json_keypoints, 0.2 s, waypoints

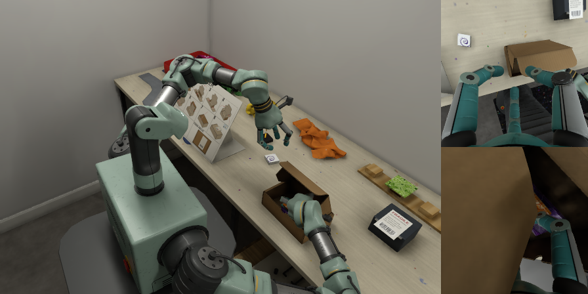R 561 -7 66, 47 59 -65, -84 7 -54, 46, tips 0 -31 147, 27 15 147, -27 15 147. L 532 114 280, 36 -21 -91, 36 -86 35, 44, tips 0 30 146, 26 -15 146, -26 -15 147. Base. Camera -115 -545 984, 41 65 -63, 86 -51 3
{"right": {"points": [503.9, -77.1, 144.3, 588.4, -8.8, 83.6, 533.5, -4.3, 47.8], "thumb": [0.0, -31.1, 147.0], "index": [26.7, 15.5, 146.6], "middle": [-26.6, 15.3, 146.5]}, "left": {"points": [488.0, 139.3, 388.4, 543.2, 86.2, 290.7, 520.0, 141.1, 268.5], "thumb": [0.0, 29.8, 146.4], "index": [25.6, -14.8, 146.3], "middle": [-26.1, -14.9, 146.8]}, "base": [0.0, 0.0, 0.000]}

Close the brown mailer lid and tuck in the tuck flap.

{"right": {"points": [504.2, -76.7, 143.1, 589.4, -8.5, 82.9, 533.0, -3.8, 46.2], "thumb": [0.0, -31.8, 146.9], "index": [27.0, 15.7, 146.7], "middle": [-26.9, 15.4, 146.6]}, "left": {"points": [472.0, 115.4, 398.3, 523.8, 64.3, 297.8, 522.2, 126.6, 285.4], "thumb": [0.0, 30.1, 146.9], "index": [25.6, -15.0, 146.2], "middle": [-26.7, -15.2, 146.0]}}
